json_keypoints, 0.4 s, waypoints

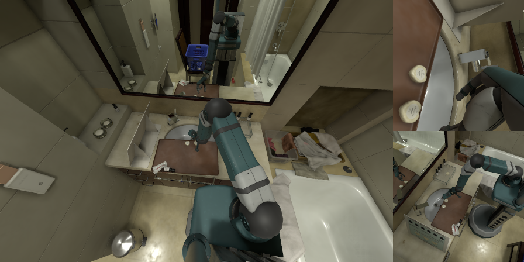R 567 266 886, 43 -22 -88, 48 87 1, 33, tips 15 13 124, 15 80 126, 6 43 74. Base. Head 8 55. Camera 11 183 1754, 57 8 -82, 14 -99 0
{"arm": {"points": [515.7, 292.4, 991.1, 554.1, 242.2, 885.7, 579.9, 288.9, 886.4], "thumb": [14.8, 13.4, 124.5], "index": [15.4, 80.3, 125.8], "middle": [5.8, 43.3, 74.3]}, "base": [0.0, 0.0, 0.000], "head": [0.140, 0.959]}

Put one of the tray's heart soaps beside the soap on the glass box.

{"arm": {"points": [475.1, 362.8, 971.2, 516.8, 317.7, 864.6, 536.2, 367.8, 864.6], "thumb": [14.9, 13.2, 124.5], "index": [15.4, 80.5, 125.8], "middle": [5.8, 43.3, 74.4]}, "head": [0.140, 0.957]}
